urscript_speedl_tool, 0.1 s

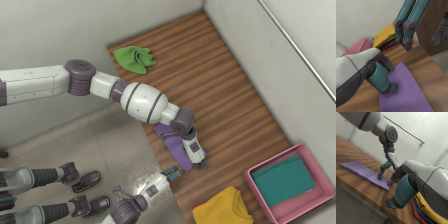R 2 1072 76, 43 85 31, 69 -53 49, 70, tips 21 13 153, 30 103 154, 6 103 154. L 109 1123 168, 1 100 -1, -58 2 82, 44, tips 21 -26 153, 30 -90 154, 6 -90 154. Base. Camera 1148, 0 94 33, 100 0 0

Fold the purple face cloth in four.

speedl(in_tool([0.000, 0.000, 0.000, 0.00, 0.00, 0.00]), a=5) # right
rq_move(106) # right
set_thumb([0.000, 0.000, 0.000]) # right
set_index([0.000, 0.000, 0.000]) # right
set_middle([0.000, 0.000, 0.000]) # right
speedl(in_tool([-0.002, 0.011, -0.004, 0.04, 0.02, 0.00]), a=5) # left
rq_move(175) # left
set_thumb([0.000, -0.013, 0.000]) # left
set_index([0.000, 0.017, 0.000]) # left
set_middle([0.000, 0.015, 0.000]) # left
set_base([0.000, 0.000, 0.00])
